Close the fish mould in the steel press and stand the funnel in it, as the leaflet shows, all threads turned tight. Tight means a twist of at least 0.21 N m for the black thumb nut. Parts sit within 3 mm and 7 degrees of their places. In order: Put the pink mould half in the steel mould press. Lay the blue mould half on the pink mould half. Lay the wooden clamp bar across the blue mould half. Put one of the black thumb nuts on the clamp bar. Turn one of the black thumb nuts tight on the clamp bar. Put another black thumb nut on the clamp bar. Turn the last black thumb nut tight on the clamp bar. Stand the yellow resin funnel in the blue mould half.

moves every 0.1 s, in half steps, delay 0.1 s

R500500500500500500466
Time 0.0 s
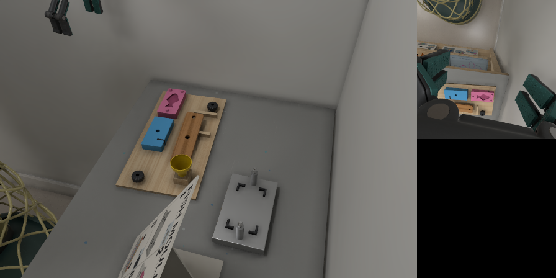C546 R415615470499600499544501590112e408547351

R507504497500506500500
R516512493500514500500
R535526486500526500500
R553538477500540500500
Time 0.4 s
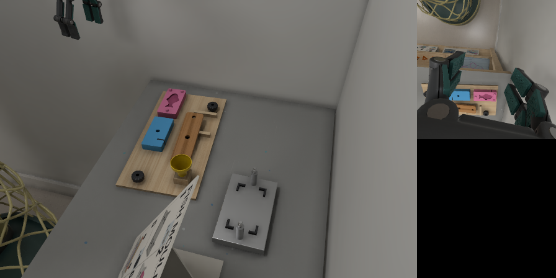C546 R417617469499600499550501586078e409547350

R571552468500554500500
R582560464502564500500
R588564461500568498500
R589564459500570498500
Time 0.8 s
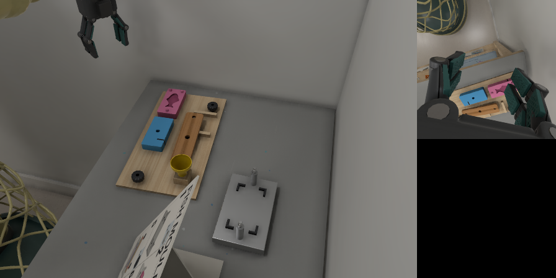C546 R433629462499600500582501558078e410551346

R588564461500570498500
R586564461500568498500
R579560466500562498500
R569554470500554498500
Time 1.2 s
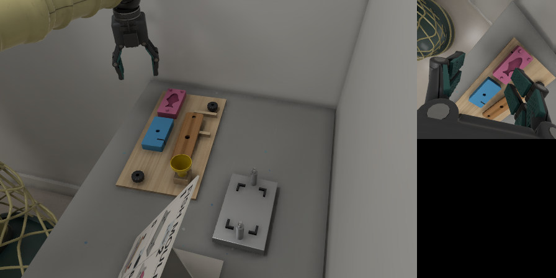C546 R453643453499600500600501509078e412556345

R555550478500544498500e505518505
R542546481500532500500e505516507
R526536489500520498500e505514505
R513524494500510498500
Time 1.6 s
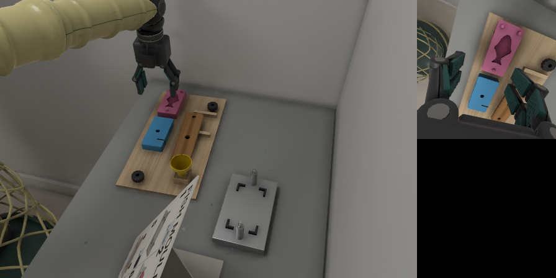C546 R464654449499600500598501479078e413561346

R502514498
hold
hold
hold
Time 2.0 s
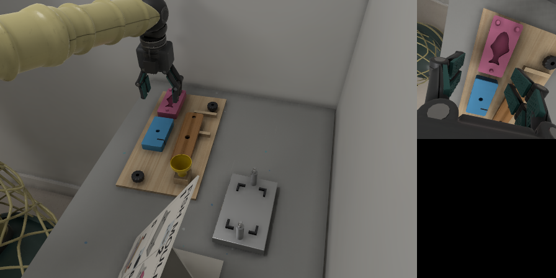C546 R465656448500600500597500477078e414562346

R500500500
hold
R500500498500502500500 B500500501
R501500496 B500500503
R501500496 B500500505
R501500494 B500500506
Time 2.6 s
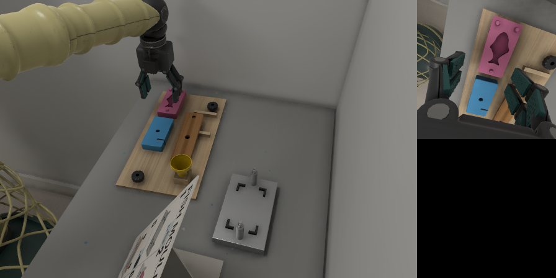C546 R465657449500600500597500477078e414562346

R502498490500502500500 B500500508
R503498486 B500500510
R503500482500502500500 B500500511
R506500481500504500500 B500500512
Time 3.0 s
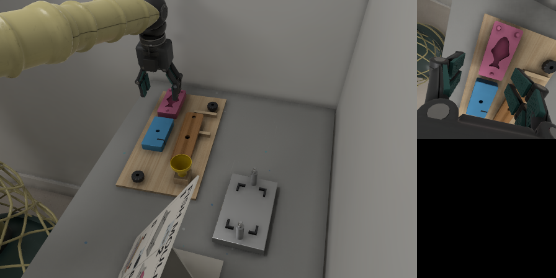C546 R464656450500600500598500478078e415562347

R506500477500504500500 B500500514
R507500473500504500500 B500500516
R508500469500506500500 B500500517
R508500465500506500500 B500500518
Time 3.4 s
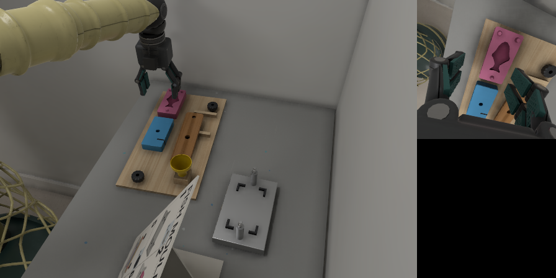C546 R464657453500600500598500479078e417562347

R509500463500506500500 B500500519
R510500459500508500500 B500500520
R510500457498508500500 B500500521
R512498455498508500500 B500500522
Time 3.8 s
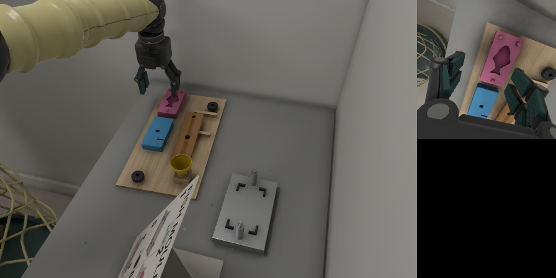C546 R463657454500600500598500480078e421561348

R512498455500508500500 B500500523
R513498452500508500500 B500500524
R513500450500508500500 B500500524
R514500448500508502500 B500500524
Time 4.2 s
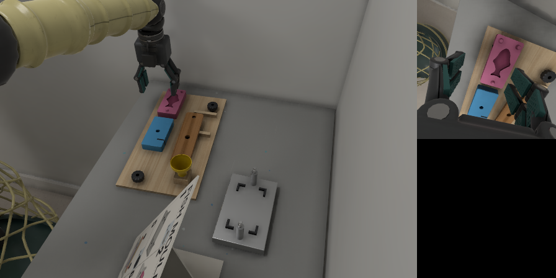C546 R463656455500600500598500481078e424559348

R516500446500510502500 B500500524
R516500444500510500500 B500500524
R514500446500508500500e493486458 B500500525
R514498448500508500500e493484460 B500500525
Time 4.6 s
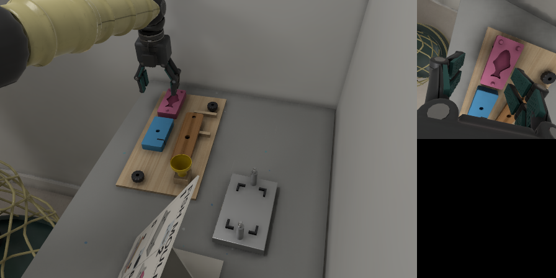C546 R463657456500600500598500481078e428558348

R516498448500510500500e496490457 B500500524
R514500444500510500500e496492455 B500500523
R514500444500510500500e496494455 B500500523
R514498448498510500500 B500500522
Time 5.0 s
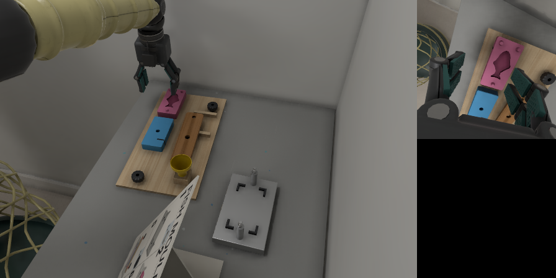C546 R463657456500600501598500481078e431555348

R513500450498508500500 B500500521
R515500450500508500500 B500500520
R515500452500508502500 B500500520
R513500454500508502500 B500500519
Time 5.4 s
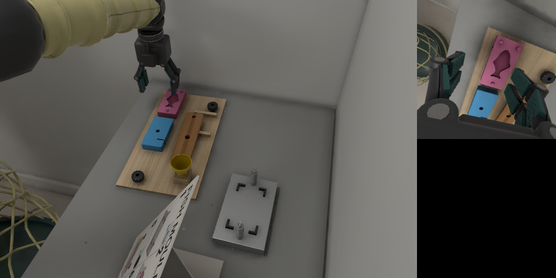C546 R463657456500600500598500481078e435554347

R510500457500508500500 B500500517
R511498459500508500500 B500500515
R509498461500506500500 B500500514
R511500463498506500500 B500500513
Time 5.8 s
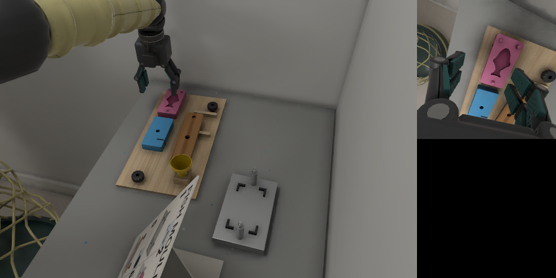C546 R463656455500600500598500480078e437553346

R510500469498506500500 B500500512
R507500471500504500500 B500500510
R505500472500504500500 B500500508
R504500476500504500500 B500500506
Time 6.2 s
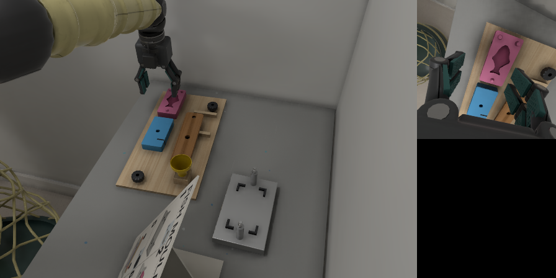C546 R464657453500600500598500480078e439552345

R505500483500504500500 B500500505
R504500487
R504500489500502500500 B500500501
R502498490
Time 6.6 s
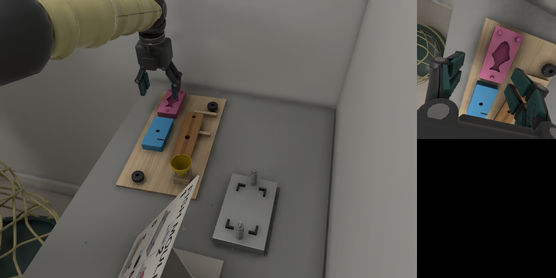C546 R464657452500600500598500479078e439552344

R501498492
R501500494
hold
hold
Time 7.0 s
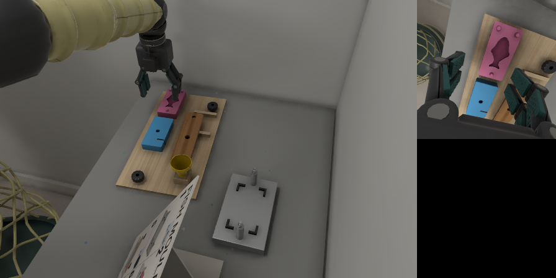C546 R464657450500600500598500478078e439552342

hold
Re495484507
Re483454525
Re474432540
Re469428549
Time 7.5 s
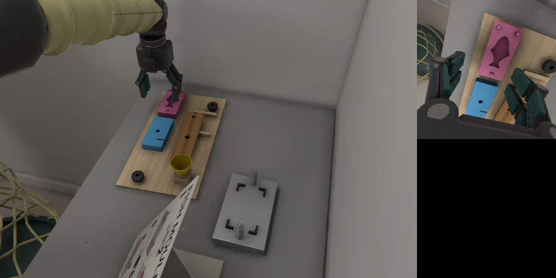C546 R465657450500600500598500478078e437548345

Re466432551
R498500500e466436553
Re466440555
Re463444558
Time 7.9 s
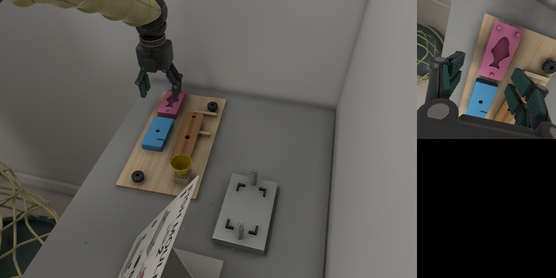C546 R464657450500600500598500478078e430533355

Re461450558
Re461454558
R500500500e463460558
Re463464560
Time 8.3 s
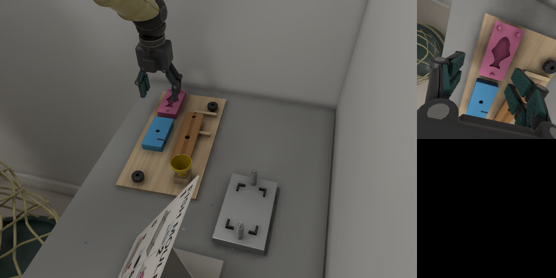C546 R464657450500600500598500478078e422522368

Re466472553
hold
hold
R500500498
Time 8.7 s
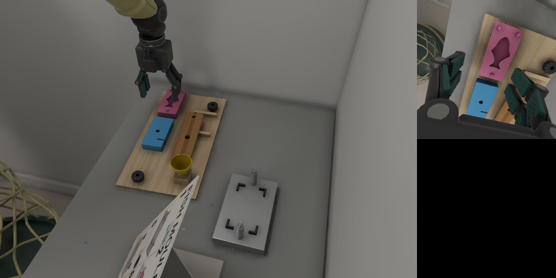C546 R464657450500600500598500478078e416516377

hold
hold
R509504506e513514494
R519514508e526530489
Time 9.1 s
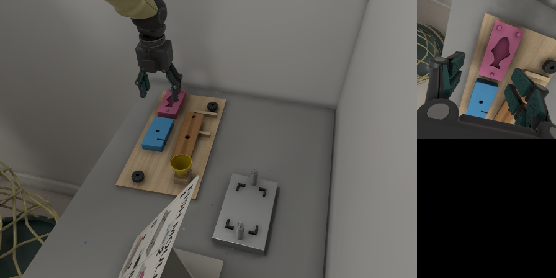C546 R464657450500600500598500478078e416516377

R525530509500502502500e531540496
R523544508e535546498
R511548506500502500500e534546494
R504544501e525536496
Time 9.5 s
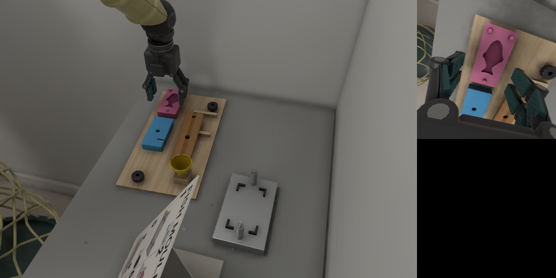C546 R469663452499600500597501477078e422524376

R500530500e512520502
R500518502e505510505
R500508502e501504504
Re500500502
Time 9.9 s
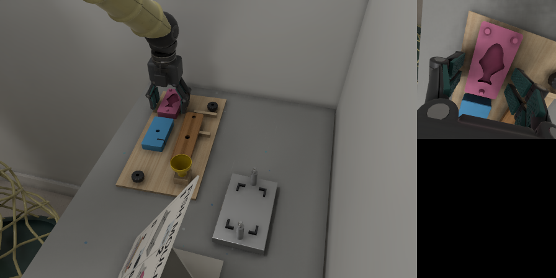C546 R469670452499600500597501477078e426530376

hold
hold
R498500500500500500464
hold
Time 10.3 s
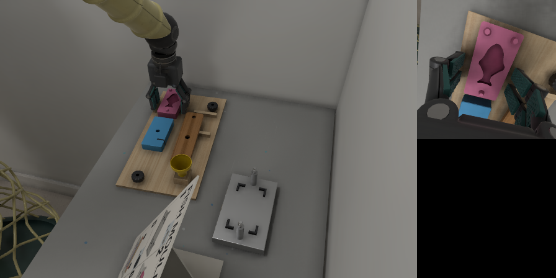C546 R469670452500600500597500477078e426530376

hold
hold
hold
hold
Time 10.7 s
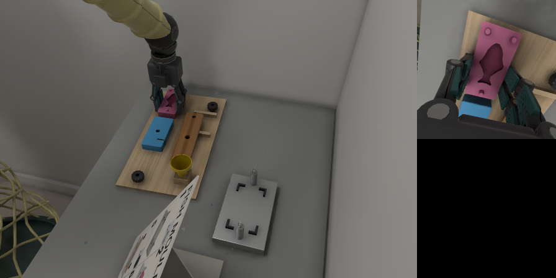C546 R469670452500600500597500477052e426530376

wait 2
R500488500
R500472500
R500452500
R503440496
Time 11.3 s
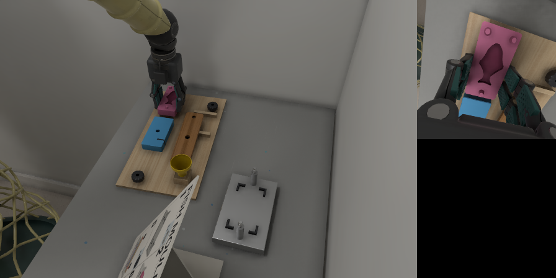C546 R469666452500600500597500477052e425528375

R510444477
R522454457
R537466432500502500500e494482444
R547476409e498488433
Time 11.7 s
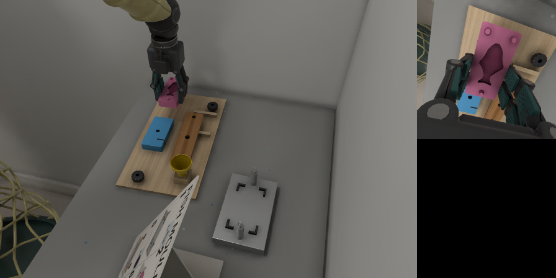C546 R473655446500600500597500477052e423523367

R551482398e502496421
R554484392498502500500e503500419
R557486390e500504421
R556486394500502500500e500506423
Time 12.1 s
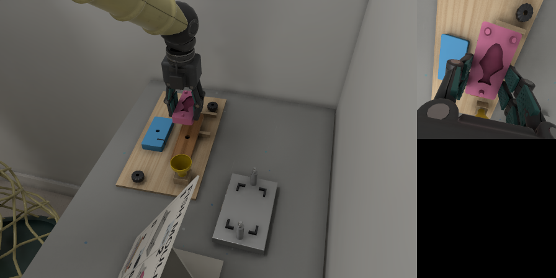C546 R484651423500600500597500475052e423521351

R554488394500502500500e497508426
R554488392
R556488392498502500500
R556488392498504500500
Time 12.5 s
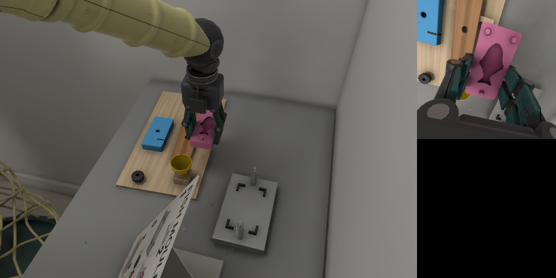C546 R496649399500600500597501474052e423524333

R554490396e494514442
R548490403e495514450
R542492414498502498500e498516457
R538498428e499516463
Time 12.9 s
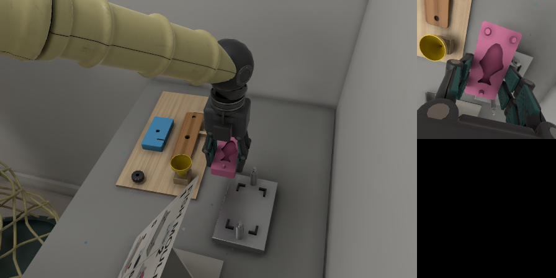C546 R508647377500600500596500473052e422528320

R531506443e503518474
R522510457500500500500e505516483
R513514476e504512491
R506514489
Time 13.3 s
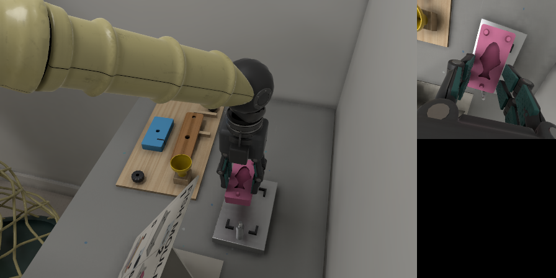C546 R514648365500600500596500472043e423532313

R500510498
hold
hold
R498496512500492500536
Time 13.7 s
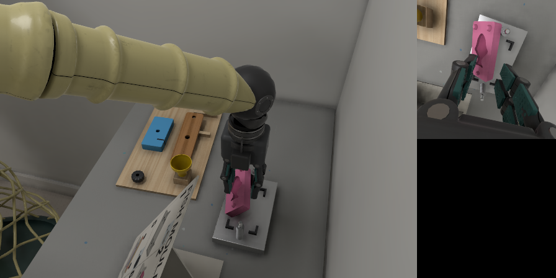C546 R514650365500600500596500472042e423533313

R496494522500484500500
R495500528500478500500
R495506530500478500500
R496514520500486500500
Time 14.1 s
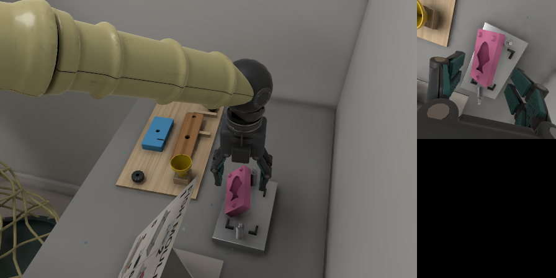C546 R513650369500600500599500484078e424533313

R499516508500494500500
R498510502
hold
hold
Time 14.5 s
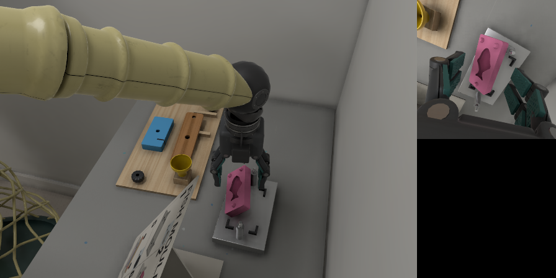C546 R513653371500600500599500489078e425535314

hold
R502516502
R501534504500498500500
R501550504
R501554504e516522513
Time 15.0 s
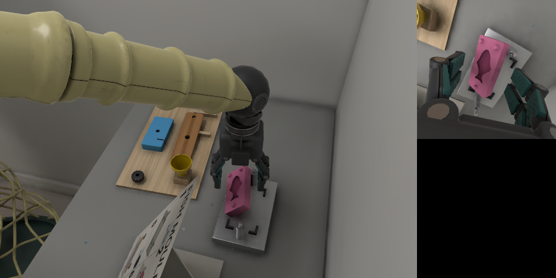C546 R513656371500600500599500489078e426537315

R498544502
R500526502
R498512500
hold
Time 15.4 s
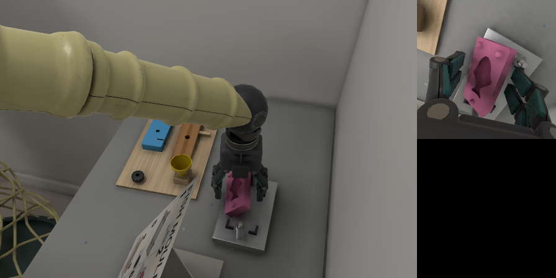C546 R513665372500600500599500490078e429541316

hold
R500498502
hold
hold
R500500500500500500464
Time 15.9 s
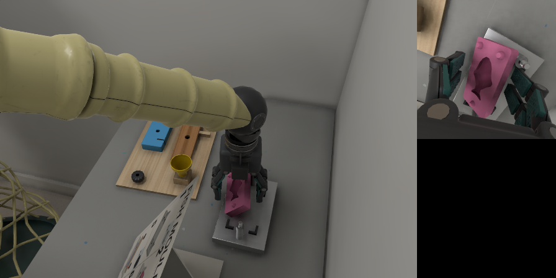C546 R513666372500600500599500490078e429542316

hold
hold
hold
hold
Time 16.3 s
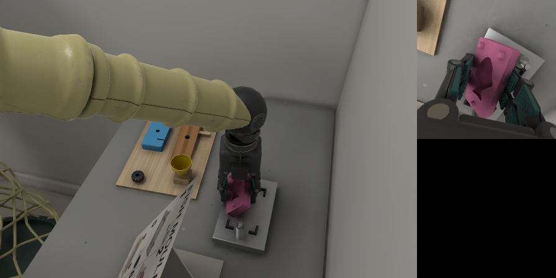C546 R513666372500600500599500490049e429542316

hold
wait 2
R502496500
R502492500
R501490496
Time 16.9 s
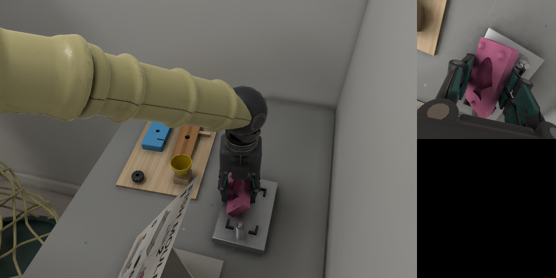C546 R513666371500600500599500490048e429542316

R498490491
R496492487
R497494483
R499496482500502500500
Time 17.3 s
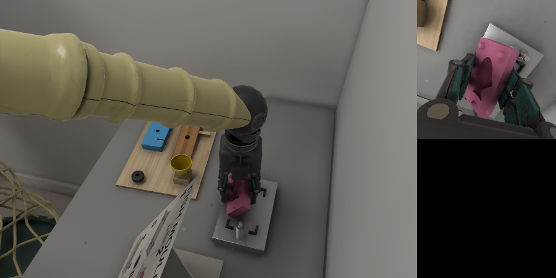C546 R513664369500600500599500490048e428541315

R499498482500506500500
R500498488500512500500
R501498494500516500500
R500498498498518500500
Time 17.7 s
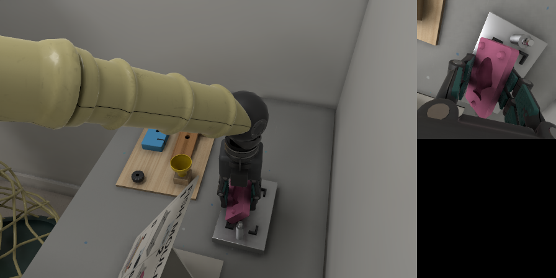C546 R513664366500600500599500483048e427540312

R500498498500518500500
R500498500500514500500
R500498498500508500500
hold
